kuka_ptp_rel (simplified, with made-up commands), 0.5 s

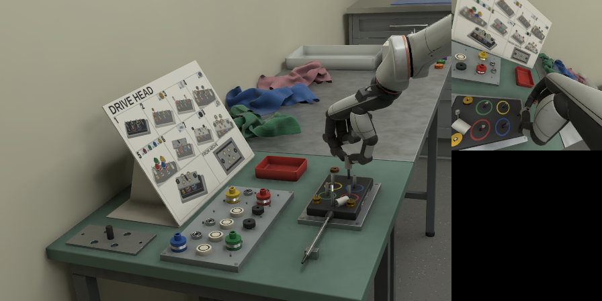R joints 59 -6 124 10 29 -32, 372 -415 71, 3 -2 -100, 68 -74 3, 1, tips 25 50 154, 26 80 156, 9 64 89, -15 60 80, -31 59 72. Torso joints 357. Base. Camera 444 875 599, 15 -93 -35, -99 -12 -9

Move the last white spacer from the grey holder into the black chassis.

PTP_REL {A1 0.00, A2 0.79, A3 1.03, A4 1.83, A5 -2.01, A6 -0.91}
GRIP(0.0)
